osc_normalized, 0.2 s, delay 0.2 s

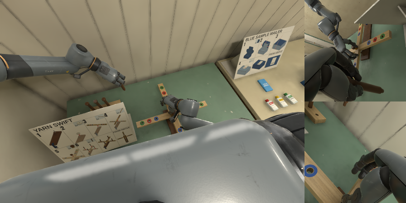R 363 -174 108, 1 2 -100, 95 33 1, 48, tips 22 17 124, 27 82 124, 6 82 124, -16 82 121. L 530 72 239, 22 -30 -93, 72 69 -5, 8, tips 17 -35 123, 25 -58 124, 6 -62 124, -13 -56 121. Base. Head -14 64. Camera 108 -13 791, 42 -11 -90, -25 -97 0

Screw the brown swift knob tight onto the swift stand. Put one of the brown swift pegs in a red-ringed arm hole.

[0.023, -0.031, -0.003, 0.000, 0.000, 0.000, 0.05, -0.009, -0.021, 0.000, 0.000, 0.000, 0.000, 0.000, 0.000, 0.000, 0.000, 0.000, 0.000, 0.000, 0.000, 0.000, 0.000, 0.000, 0.000, 1.00, -0.006, 0.005, 0.006, 0.000, 0.000, 0.000, 0.000, 0.000, 0.000, 0.000, 0.000, 0.000, 0.001, 0.000, 0.001, 0.000, 0.000]
